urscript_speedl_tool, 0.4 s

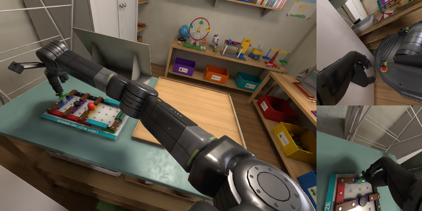R -386 402 479, 0 100 0, -72 0 70, 0, tips 15 42 124, 23 51 125, 7 50 125, -10 41 61, -21 40 55. L -135 805 -316, 9 98 15, 21 13 -97, 31, tips 15 -23 124, 21 -70 126, 4 -70 125, -12 -71 122, -28 -73 109. Base. Head -45 34. Camera 1244, 9 66 74, 99 -14 0

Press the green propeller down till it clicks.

speedl(in_tool([0.001, -0.001, 0.023, 0.00, 0.00, 0.00]), a=5) # right
rq_move(254) # right
set_thumb([0.001, 0.005, -0.001]) # right
set_index([-0.001, -0.003, 0.000]) # right
set_middle([0.000, 0.000, 0.000]) # right
set_ring([0.000, 0.000, 0.000]) # right
set_little([0.000, 0.000, 0.000]) # right
speedl(in_tool([0.000, 0.001, 0.000, 0.00, 0.00, 0.00]), a=5) # left
rq_move(173) # left
set_thumb([0.000, 0.000, 0.000]) # left
set_index([0.000, 0.000, 0.000]) # left
set_middle([0.000, 0.000, 0.000]) # left
set_ring([0.000, 0.000, 0.000]) # left
set_little([0.000, 0.000, 0.000]) # left
set_base([0.000, 0.000, 0.000])
set_head([0.00, 0.00])
